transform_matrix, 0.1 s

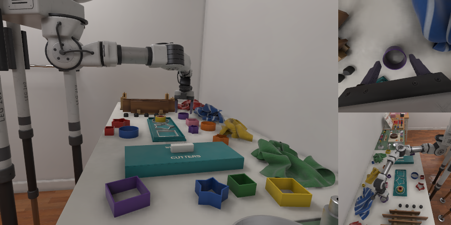R 551 546 44, 0 0 -100, 100 0 0, 76. Base. Camera 716 -567 272, -22 95 -21, 97 23 4
matrix: 0.000 1.000 -0.001 0.551 1.000 0.000 0.000 0.546 0.000 -0.001 -1.000 0.044; gripper: 0.076
base: 0.000 0.000 0.000

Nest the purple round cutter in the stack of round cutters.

matrix: -0.001 1.000 0.001 0.551 1.000 0.001 0.001 0.546 0.001 0.001 -1.000 0.029
